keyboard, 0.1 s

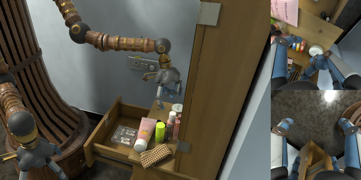R -376 792 521, 0 100 0, 34 0 94, 195, tips 0 -110 179, 109 0 179, 0 109 179, -109 0 179. L 183 701 887, 21 96 -18, -72 28 64, 0, tips 0 -15 155, 75 0 179, 0 24 113, -75 0 179. Camera 911, 0 59 81, 100 0 0

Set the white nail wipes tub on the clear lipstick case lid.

L> d8 f2 w1 e1 l1
